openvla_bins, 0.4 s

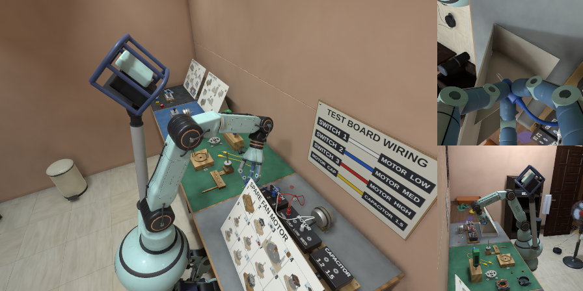R 128 156 967, -22 97 8, 96 20 18, 7, tips 0 -9 144, 12 4 144, -12 4 144. Base. Camera 899, -9 -80 -59

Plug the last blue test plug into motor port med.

180 139 88 112 215 120 0 128 128 127 127 128 127 129 128 127 128 128 128
